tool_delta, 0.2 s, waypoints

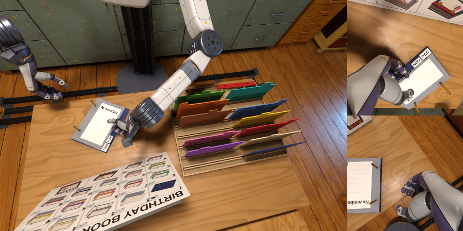R -388 554 331, 61 79 10, -59 53 -61, 31, tips 15 24 124, 21 70 125, 4 70 125, -13 71 121, -27 73 109. L -189 604 213, -88 36 30, -29 -92 27, 32, tips 15 -26 124, 21 -68 125, 4 -78 126, -13 -69 122, -28 -70 109. Base. Camera 656, 7 92 40, 100 -8 0

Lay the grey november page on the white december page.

R500500500500500500499t500500500i500500500l500500500 L502518461515494501499t500500500i500500500m500503500r500500500l500500500
